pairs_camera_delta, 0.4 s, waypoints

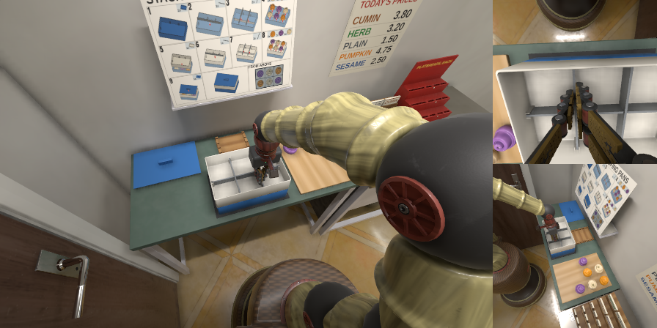R 54 50 778, -2 53 85, -96 23 -17, 3. Base. Camera 771, 0 -57 -82

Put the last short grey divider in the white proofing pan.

position x=+0 y=+0 z=+0 rotation rx=+0.2 ry=-0.1 rz=+0.0 grip=+12 | base forward=+1 left=+0 turn_left=+0.0
